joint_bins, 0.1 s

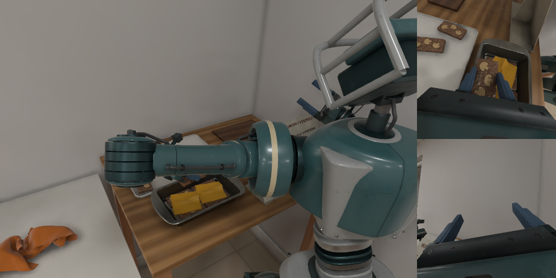R joints 13 -2 -15 130 -110 40 -57, 417 4 321, 45 77 45, 75 -60 28, 110. L joints 57 127 -90 124 -28 45 -99, 248 404 85, 44 -59 -68, -81 -59 -1, 44. Torso joints 382. Base. Camera -475 356 678, 85 0 -53, 1 -100 2

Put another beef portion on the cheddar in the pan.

128 128 128 128 128 128 128 255 130 139 119 130 127 135 117 91 128 128 128 128
